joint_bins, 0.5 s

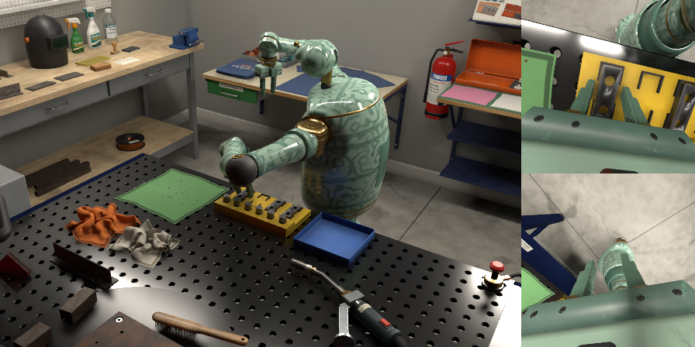R joints 126 63 -89 118 -118 133 -136, 406 -287 251, 0 -1 -100, -58 -81 0, 42. L joints 106 71 -112 139 111 -74 -20, 322 214 37, -8 -31 -95, -97 25 0, 44. Torso joints 272. Base. Camera -298 1825 1026, 29 -84 -47, -94 -33 1

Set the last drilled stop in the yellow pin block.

128 128 128 128 128 128 128 97 148 130 138 132 159 108 137 103 128 128 128 128
